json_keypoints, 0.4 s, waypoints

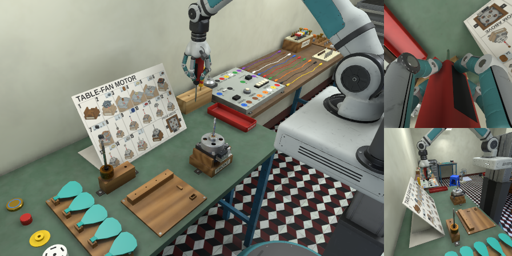R 674 -60 232, -1 0 -100, 100 2 -1, 40, tips 0 -27 147, 25 -8 146, 15 22 146, -18 25 146, -27 -8 146. Base. Camera -83 823 761, 54 -62 -57, -73 -68 4
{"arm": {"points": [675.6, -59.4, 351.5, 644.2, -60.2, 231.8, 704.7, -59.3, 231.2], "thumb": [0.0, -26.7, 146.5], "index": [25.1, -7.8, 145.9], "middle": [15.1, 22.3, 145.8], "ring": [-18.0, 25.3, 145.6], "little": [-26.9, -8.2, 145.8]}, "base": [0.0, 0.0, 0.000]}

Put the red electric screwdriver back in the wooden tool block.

{"arm": {"points": [773.5, -123.3, 344.0, 750.3, -119.6, 224.1, 795.1, -128.0, 223.9], "thumb": [0.0, 4.4, 126.6], "index": [-13.1, 5.8, 115.9], "middle": [-6.9, -11.6, 116.8], "ring": [2.5, -9.3, 118.6], "little": [13.0, -1.7, 117.7]}, "base": [-0.1, 0.0, 0.000]}
